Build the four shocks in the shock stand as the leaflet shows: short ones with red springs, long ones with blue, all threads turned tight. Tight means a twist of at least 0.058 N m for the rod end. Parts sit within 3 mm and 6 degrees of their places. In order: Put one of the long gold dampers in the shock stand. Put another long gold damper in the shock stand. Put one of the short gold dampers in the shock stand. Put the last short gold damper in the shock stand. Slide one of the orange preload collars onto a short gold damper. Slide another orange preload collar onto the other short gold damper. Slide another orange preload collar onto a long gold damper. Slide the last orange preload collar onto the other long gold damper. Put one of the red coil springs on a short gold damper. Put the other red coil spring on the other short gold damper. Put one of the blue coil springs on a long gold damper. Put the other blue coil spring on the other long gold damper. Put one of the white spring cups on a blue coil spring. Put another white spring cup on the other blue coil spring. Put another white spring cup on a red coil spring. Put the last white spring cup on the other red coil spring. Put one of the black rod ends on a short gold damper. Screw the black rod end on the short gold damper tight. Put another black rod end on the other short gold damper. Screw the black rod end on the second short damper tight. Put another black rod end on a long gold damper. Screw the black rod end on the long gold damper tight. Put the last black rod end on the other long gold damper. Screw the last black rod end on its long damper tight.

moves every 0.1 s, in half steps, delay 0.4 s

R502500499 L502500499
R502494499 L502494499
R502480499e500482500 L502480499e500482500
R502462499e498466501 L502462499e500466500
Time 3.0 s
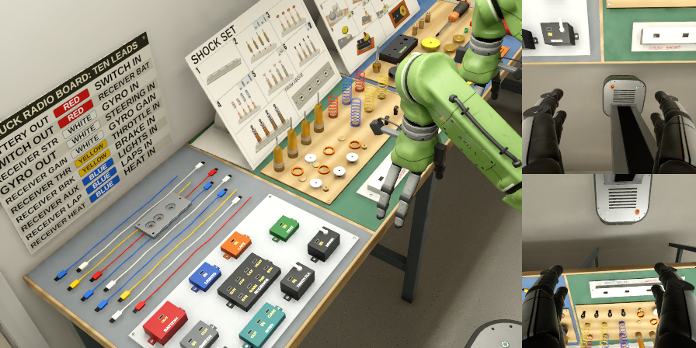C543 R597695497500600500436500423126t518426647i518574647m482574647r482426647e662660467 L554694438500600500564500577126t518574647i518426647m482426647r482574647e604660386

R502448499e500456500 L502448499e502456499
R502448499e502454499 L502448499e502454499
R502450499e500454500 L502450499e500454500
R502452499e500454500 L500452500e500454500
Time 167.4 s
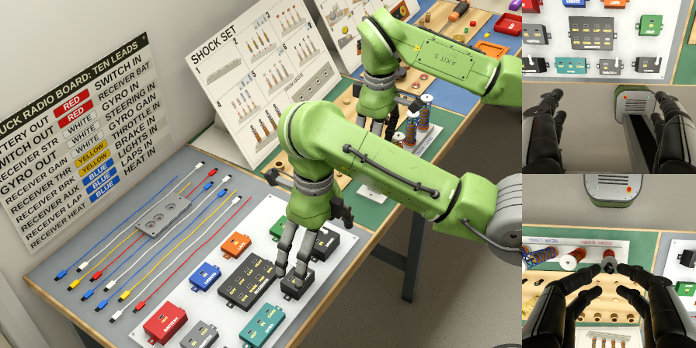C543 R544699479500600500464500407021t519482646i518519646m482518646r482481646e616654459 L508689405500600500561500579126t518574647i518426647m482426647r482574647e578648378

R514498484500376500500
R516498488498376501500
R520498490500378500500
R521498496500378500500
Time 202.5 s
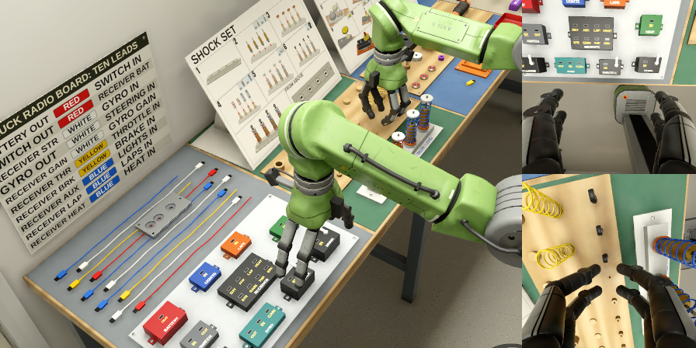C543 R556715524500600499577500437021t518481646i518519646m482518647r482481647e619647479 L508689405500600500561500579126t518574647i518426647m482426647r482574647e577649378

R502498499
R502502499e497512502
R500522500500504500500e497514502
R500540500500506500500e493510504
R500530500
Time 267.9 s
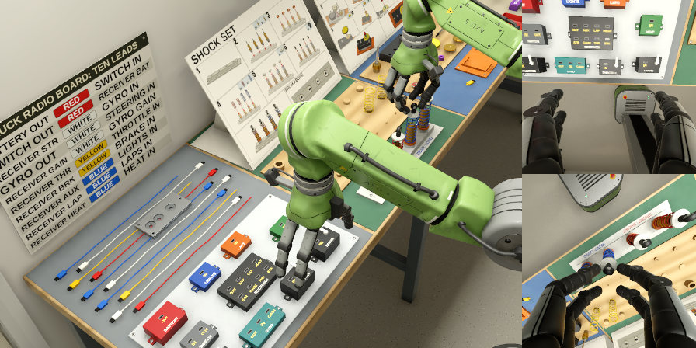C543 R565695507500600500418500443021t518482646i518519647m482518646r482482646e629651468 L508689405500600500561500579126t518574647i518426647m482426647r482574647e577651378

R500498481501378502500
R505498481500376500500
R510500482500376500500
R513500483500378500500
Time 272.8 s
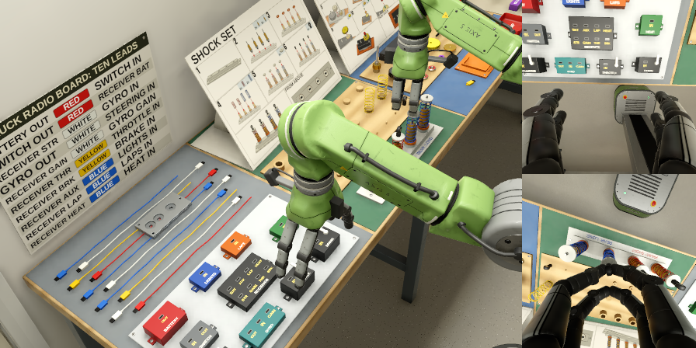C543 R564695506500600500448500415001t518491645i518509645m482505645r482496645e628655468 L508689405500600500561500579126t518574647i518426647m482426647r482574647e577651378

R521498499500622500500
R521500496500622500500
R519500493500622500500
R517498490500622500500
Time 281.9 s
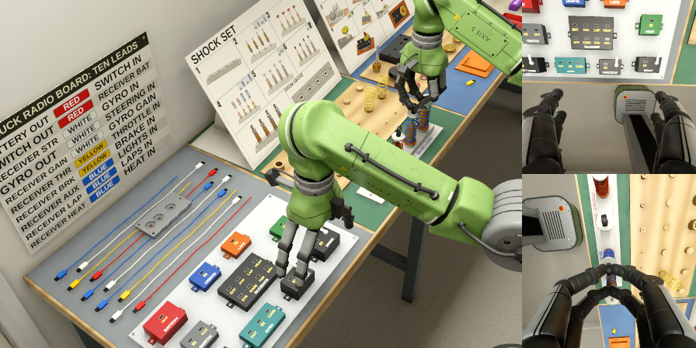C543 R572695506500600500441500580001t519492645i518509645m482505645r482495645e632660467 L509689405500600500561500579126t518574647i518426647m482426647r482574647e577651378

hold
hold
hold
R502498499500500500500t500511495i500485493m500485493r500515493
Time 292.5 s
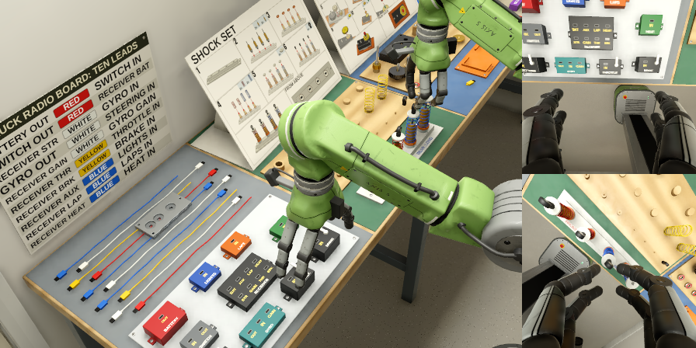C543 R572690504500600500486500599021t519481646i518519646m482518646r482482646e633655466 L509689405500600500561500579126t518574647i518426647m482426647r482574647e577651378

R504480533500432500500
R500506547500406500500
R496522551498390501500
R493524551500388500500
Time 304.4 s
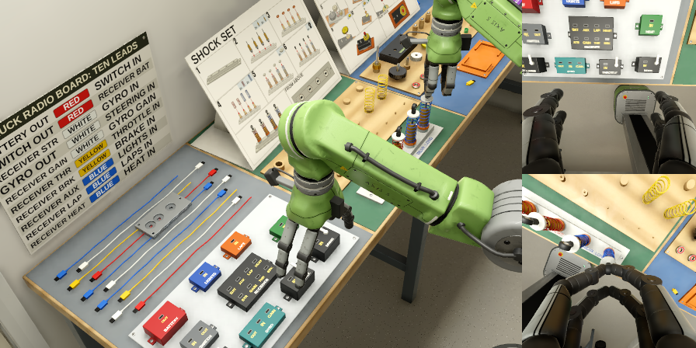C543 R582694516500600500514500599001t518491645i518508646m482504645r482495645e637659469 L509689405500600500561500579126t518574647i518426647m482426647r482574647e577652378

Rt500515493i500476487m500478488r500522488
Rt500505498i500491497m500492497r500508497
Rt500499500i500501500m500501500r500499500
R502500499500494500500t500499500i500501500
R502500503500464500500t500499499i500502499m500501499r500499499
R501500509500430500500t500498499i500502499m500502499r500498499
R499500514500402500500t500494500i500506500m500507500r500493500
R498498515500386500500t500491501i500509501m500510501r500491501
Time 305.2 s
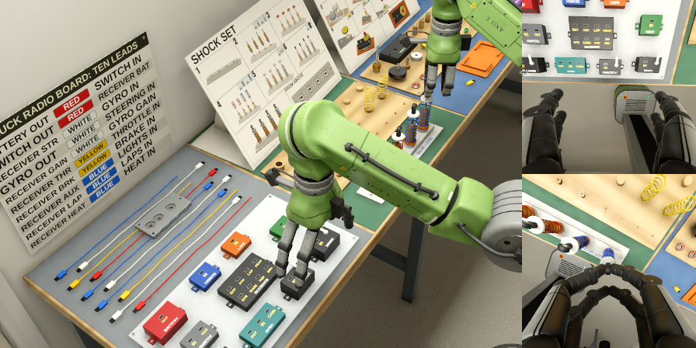C543 R583694516500600500514500599004t518489646i518509646m482506646r482493646e637659469 L509689405500600500561500579126t518574647i518426647m482426647r482574647e577652378

R492496514501378502500t500494501i500507501m500509501r500492501
R489498513501378502500t500498501m500506501r500495501
R487498510500378500500r500497501
R485498507500378500500
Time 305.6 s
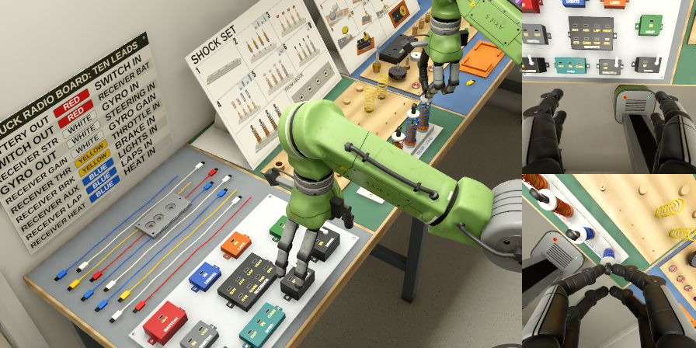C543 R582695518500600500462500593012t518485646i518513646m482510645r482489645e637656470 L508689405500600500561500579126t518574647i518426647m482426647r482574647e577652378

R484498500500378500500m500501500
R484498496500376500500
R484498493501378502500
R485498490501378502500
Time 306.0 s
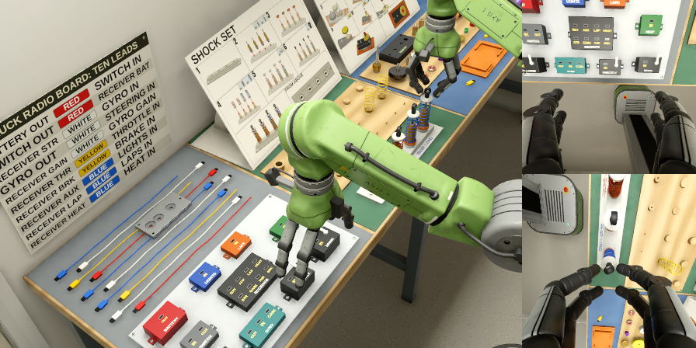C543 R580694521500600500405500531021t518481647i518519647m482518646r482482647e635652472 L509689405500600500561500579126t518574647i518426647m482426647r482574647e577652378

R487500487500376500500
R491498485500376500500
R494498483500378500500
R497498480501378502500
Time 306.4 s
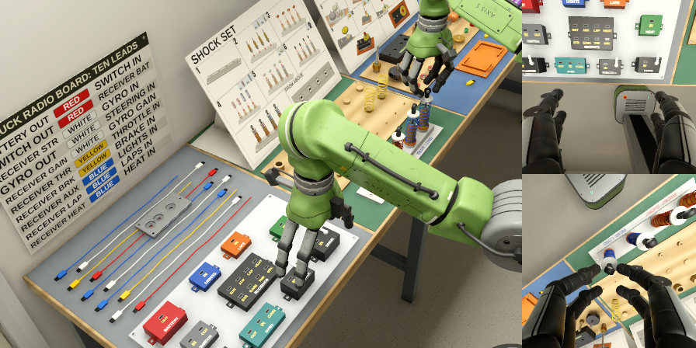C543 R576694520500600500415500447021t518481647i518519647m482518646r482482647e634648472 L508689405500600500561500579126t518574647i518426647m482426647r482574647e577652378

R504500479500378500500
R506498480500378500500
R510498482500376500500
R514498484500376500500
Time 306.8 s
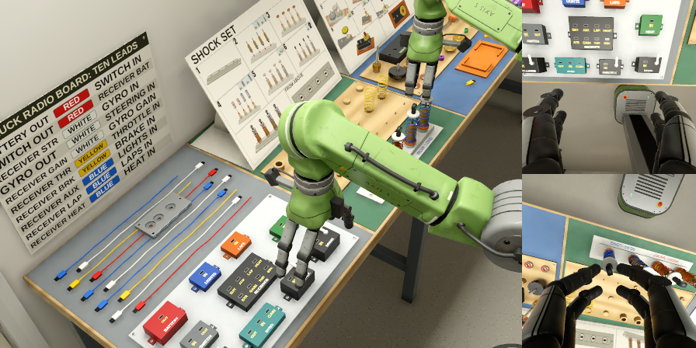C543 R574694517500600500486500401021t518481647i518519647m482518646r482482647e634645470 L508689405500600500561500579126t518574647i518426647m482426647r482574647e577652378

R516500488500378500500
R518500491500376500500
R520500495500376500500
R521498499500378500500e513496494
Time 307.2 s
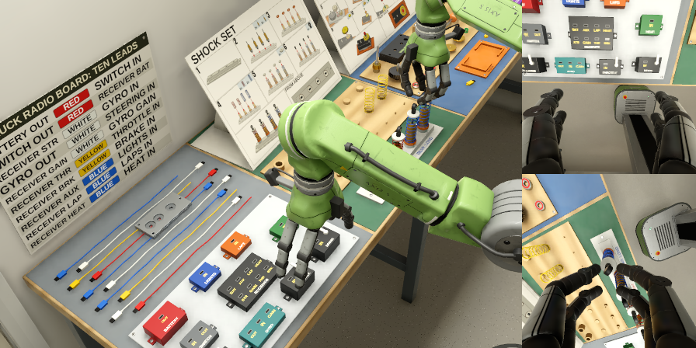C543 R575694514500600500567500425021t518481647i518519647m482518646r482482647e636642467 L509689405500600500561500579126t518574647i518426647m482426647r482574647e577652378

R520498502500378500500e510502497
R520498506500378500500e507506500
R518498510500376500500e504502502
R514500512500378500500e501500506
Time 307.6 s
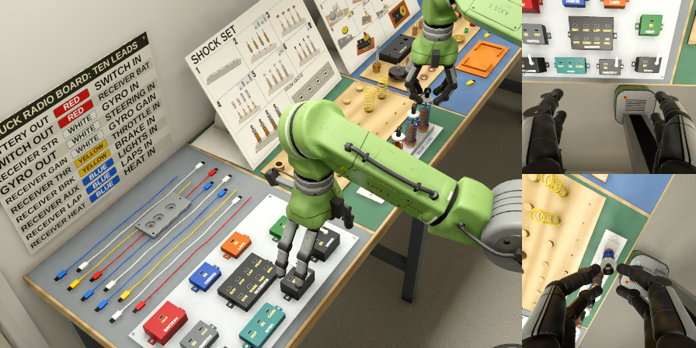C543 R578694512500600500600500503021t518481647i518519647m482518646r482482647e640640465 L508689405500600500561500579126t518574647i518426647m482426647r482574647e577652378

R510498513500392500500e499494505
R506500510500412500500
R504500507500448500500
R504500502500480500500
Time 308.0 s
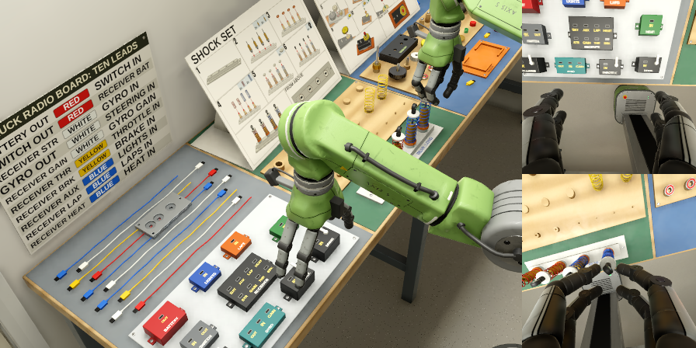C543 R582694514500600500562500579021t518481647i518519647m482518646r482482647e641640465 L509689405500600500561500579126t518574647i518426647m482426647r482574647e577652378

hold
hold
R502498499t500503500i500497500m500498500r500503500
Rt500505500i500495500m500496500r500505500
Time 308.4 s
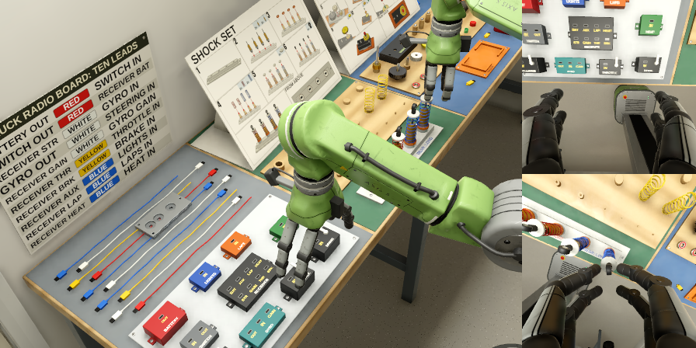C543 R582694516500600500515500599021t518481647i518519647m482518646r482482647e641639466 L508689405500600500561500579126t518574647i518426647m482426647r482574647e577652378

Rt500505500i500495500m500496500r500506500
Rt500505500i500495500m500496500r500506500
Rt500505500i500495500m500496500r500506500
Rt500505500i500495500m500496500r500506500
Rt500505500i500494500m500496500r500506500
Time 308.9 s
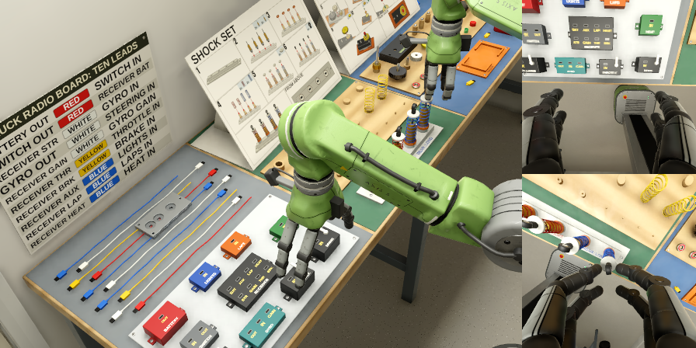C543 R583694516500600500515500599015t518485647i518516647m482516646r482485647e641639466 L509689405500600500561500579126t518574647i518426647m482426647r482574647e577652378

R502498499500506500500t500500499i500499500m500495501r500505500
R500500493500534500500t500500499m500495500
R498500489500568500500m500495500
R496500486500598500500t500506498i500491497m500493497r500508497
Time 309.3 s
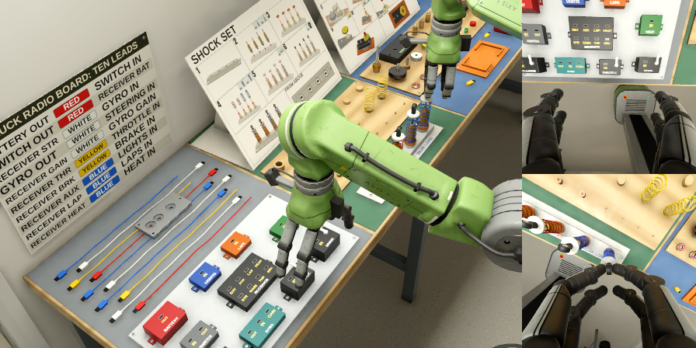C543 R582694516500600500515500599005t518490647i518511647m482512646r482492647e641639466 L509689405500600500561500579126t518574647i518426647m482426647r482574647e577652378

R491498485500614500500t500515494i500479490m500482490r500520489
R487498487500622500500t500522489i500469482m500472482r500530481
R485498490500624500500t500523488i500467480m500470481r500531479
R484500493500624500500
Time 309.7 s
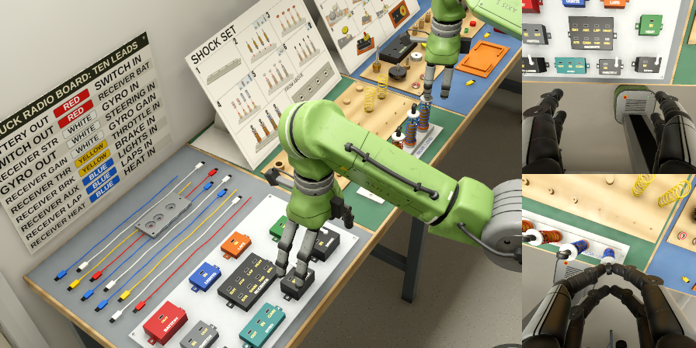C543 R582694515500600500545500589006t518489647i518511647m482508647r482494648e641641465 L509689405500600500561500579126t518574647i518426647m482426647r482574647e577652378

R482498497500624500500i500467480
R484498500500622500500t500521488
R485498507500622500500
R487500510501622502500
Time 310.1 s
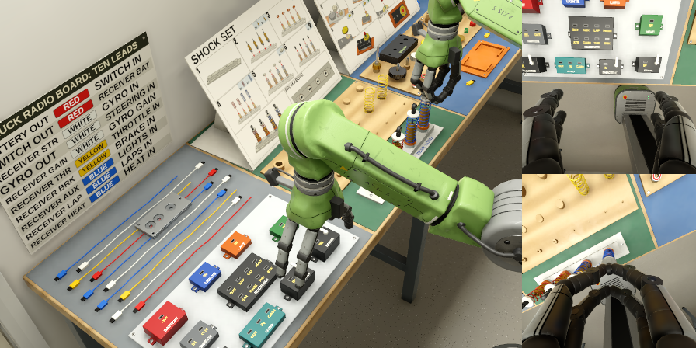C543 R579694512500600500597500524001t518492646i518509647m482506646r482496646e639646466 L508689405500600500561500579126t518574647i518426647m482426647r482574647e577652378

R489498513501624502500
R492498514500624500500
R496498516500624500500
R501500518500622500500
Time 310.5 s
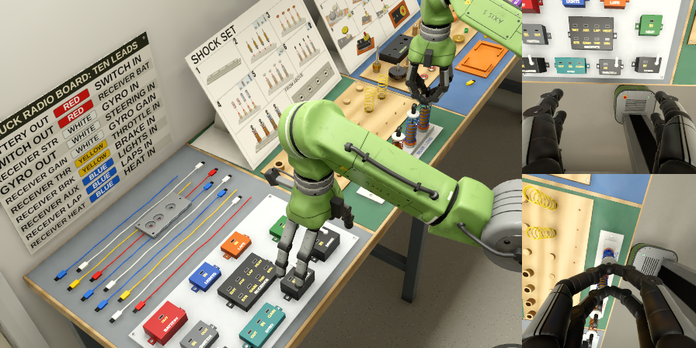C543 R575694513500600500581500442001t518492646i518509647m482506646r482496646e635649468 L508689405500600500561500579126t518574647i518426647m482426647r482574647e577652378

R504500518500622500500
R508498516500624500500
R511498514500624500500
R516500511500622500500
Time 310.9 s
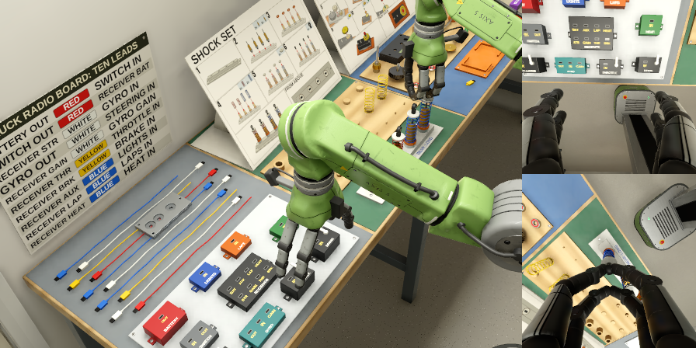C543 R574695516500600500507500400001t518492646i518509647m482506646r482496646e632653471 L508689405500600500561500579126t518574647i518426647m482426647r482574647e577652378

R518498510500622500500e503506505
R520498506500624500500e509498499 Le498500501
R522500501500622500500
R521500496500622500500
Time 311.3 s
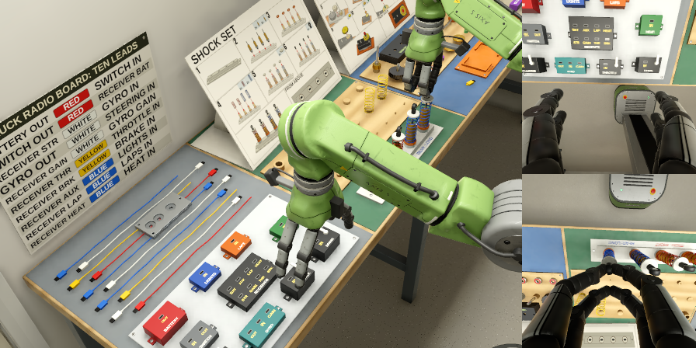C543 R575695520500600500428500430001t518492646i518509647m482506646r482496646e632656473 L508689405500600500561500579126t518574647i518426647m482426647r482574647e577652378

R519498493500622500500
R517500490500624500500
R516500488500624500500
R512500486500622500500
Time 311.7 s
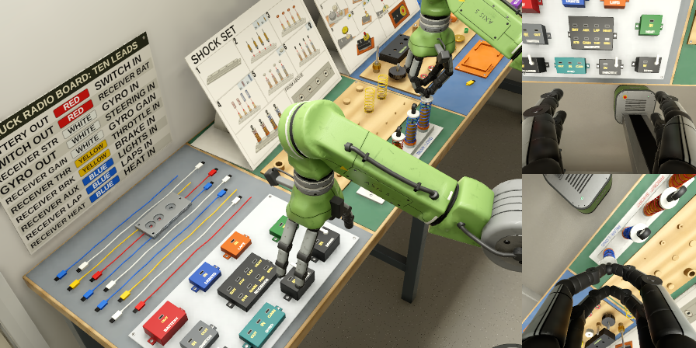C543 R579695521500600500401500510001t518492646i518509647m482506646r482496646e634657472 L509689405500600500561500579126t518574647i518426647m482426647r482574647e577652378

R510500482500620500500
R506498482500608500500
R502500485500588500500
R501500490498554501500
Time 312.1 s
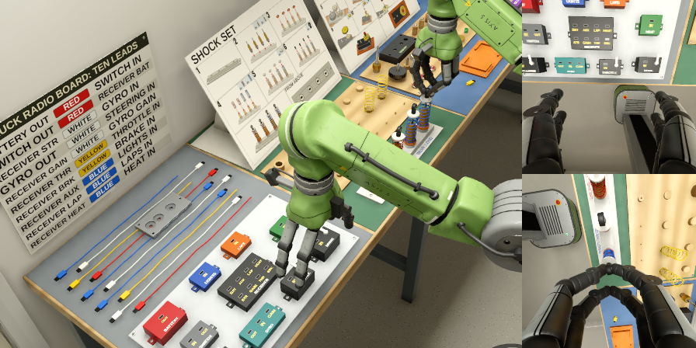C543 R582695519499600500444500583001t518492646i518509647m482506646r482496646e636660471 L508689405500600500561500579126t518574647i518426647m482426647r482574647e577652378

hold
hold
hold
Rt500511495i500482492m500484492r500517491
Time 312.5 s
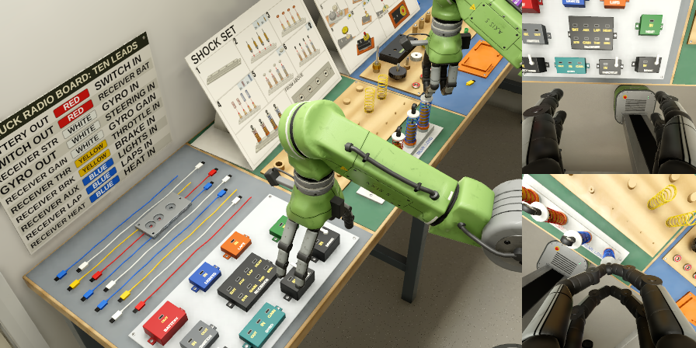C543 R582695516500600501511499599001t518492646i518509647m482506646r482496646e637661469 L509689405500600500561500579126t518574647i518426647m482426647r482574647e577652378

Rt499500500i500499500m500499500r500501500
Rt500499500i500501500m500501500r500499500
R503500501500494500500t500499500i500501500m500501500r500499500
R501500506500464500500t500498499i500502499m500501499r500499499
R502500511502430499500t500498499i500502499m500502499r500498499
R499498514502402499500t500491500i500508500m500508500r500489500
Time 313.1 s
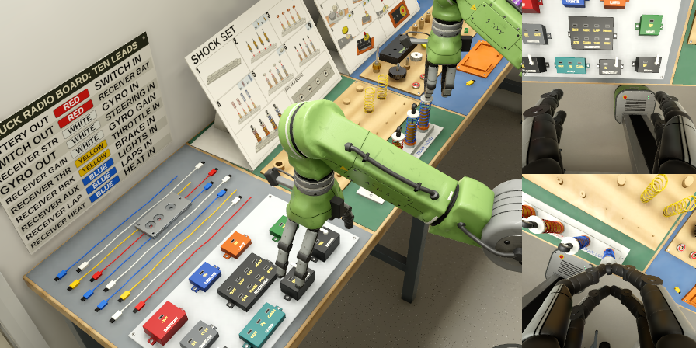C543 R583695516499600500515500599004t518490647i518511647m482508647r482495647e637660469 L509689405500600500561500579126t518574647i518426647m482426647r482574647e577652378

R495498515500386500500t500491500i500508500m500509500r500488500
R492498514500378500500t500494500i500505500
R489498513500378500500t500499500
R487498510500378500500
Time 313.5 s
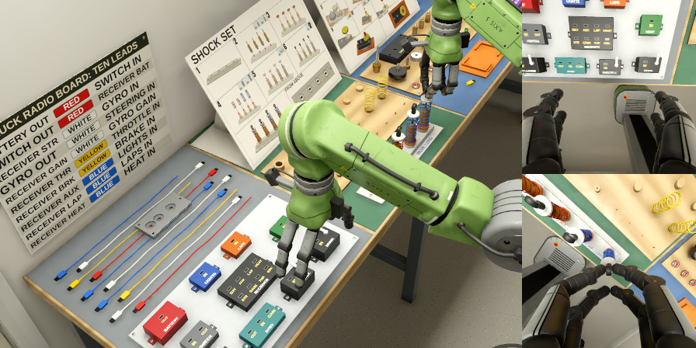C543 R582695518500600500472500596011t518487646i518514646m482511646r482491646e637659470 L508689405500600500561500579126t518574647i518426647m482426647r482574647e577652378

R485498507501378502500
R484498500501378502500
R482498497500376500500
R484498493500376500500
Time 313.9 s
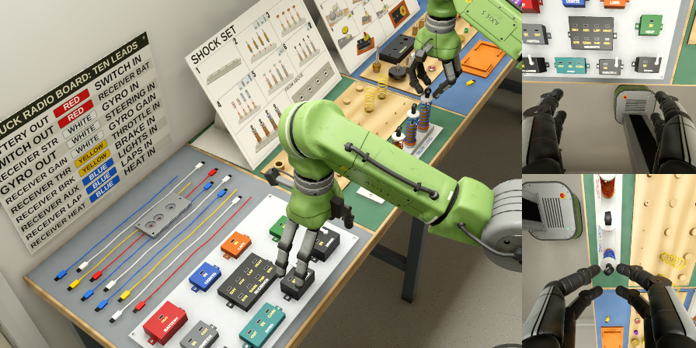C543 R580695521500600500409500541021t518481646i518519647m482518646r482482646e635655472 L509689405500600500561500579126t518574647i518426647m482426647r482574647e577652378

R485498490501378502500
R489498486501378502500
R492498484500378500500
R496498482500378500500
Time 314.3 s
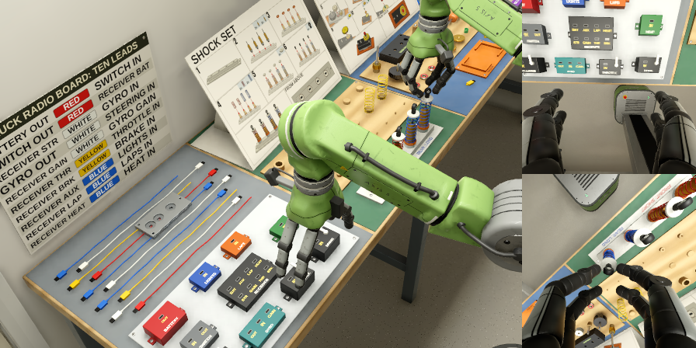C543 R576695520500600499410500456021t518481646i518518647m482518646r482482646e633651472 L509689405500600500561500579126t518574647i518426647m482426647r482574647e577652378

R499498482501378502500
R502500480501378502500
R506500482500376500500
R510498482500376500500
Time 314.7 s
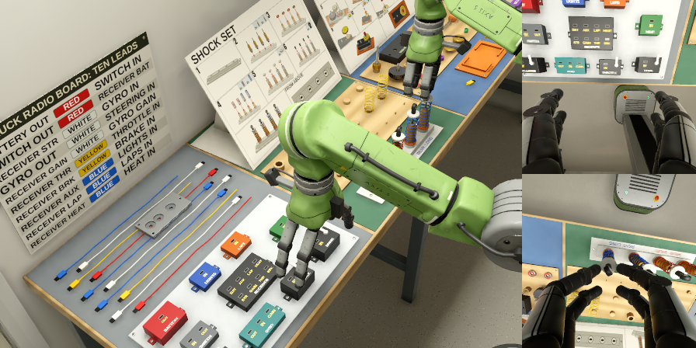C543 R574695518500600500475500403021t518481646i518518647m482518646r482482646e633648471 L509689405500600500561500579126t518574647i518426647m482426647r482574647e577652378

R514498484500376500500
R518500487500378500500
R518500491500378500500
R520498495500378500500
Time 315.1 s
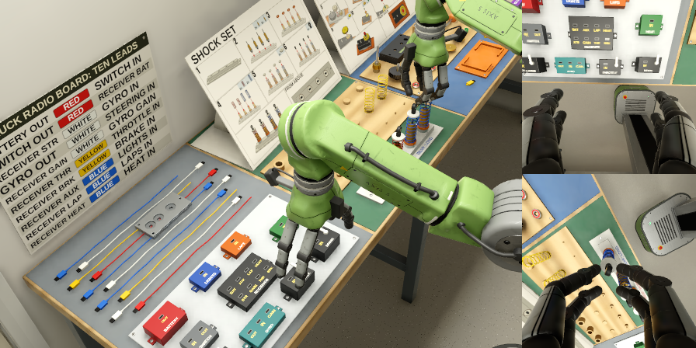C543 R574695514500600500558500419021t518482646i518518647m482518646r482482646e635645468 L509689405500600500561500579126t518574647i518426647m482426647r482574647e577652378

R520498497500378500500e514476492 Le498502501
R520498502500378500500e513488494
R519498507501376502500e511494498 Le498502501
R518500510500378500500e505504501
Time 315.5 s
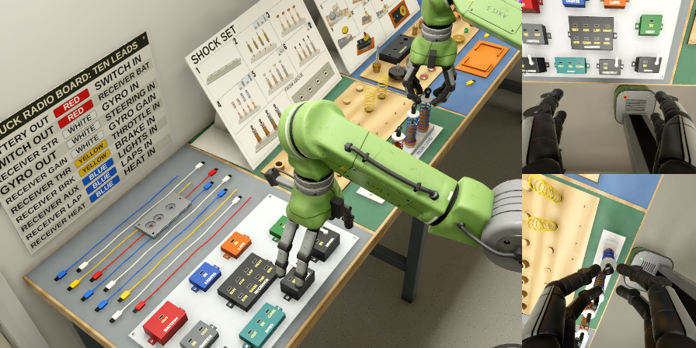C543 R578695512500600500600500492021t518482646i518518647m482518646r482482646e639642466 L509689405500600500561500579126t518574647i518426647m482426647r482574647e577652378

R514498512500380500500
R510500513500392500500
R507498512500410500500
R504500507500446500500
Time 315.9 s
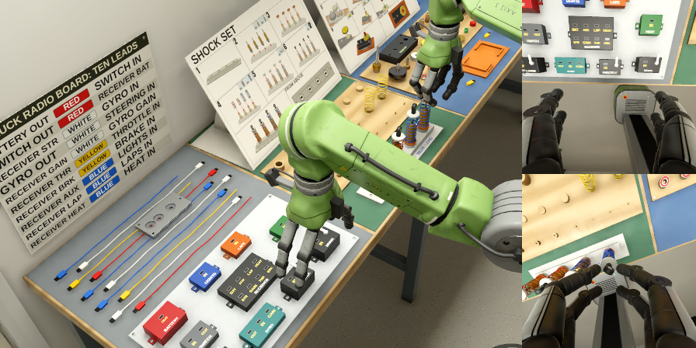C543 R581695513500600500570500571021t518482646i518518647m482518646r482482646e641640465 L508689405500600500561500579126t518574647i518426647m482426647r482574647e577652378

R504498502
hold
hold
Rt500502500i500497500m500499500r500502500
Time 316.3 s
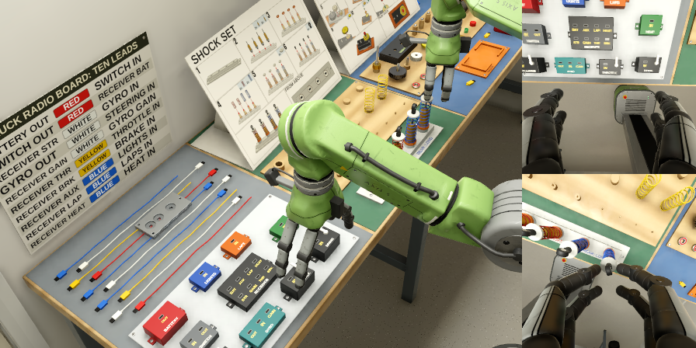C543 R582695516500600500516500599021t518482646i518518647m482518646r482482646e641638466 L509689405500600500561500579126t518574647i518426647m482426647r482574647e577652378

Rt500504500i500495500m500496500r500505500
Rt500504500
Rt500504500i500495500r500505500
Rt500504500i500495500m500496500r500505500
Rt500504500i500495500r500505500
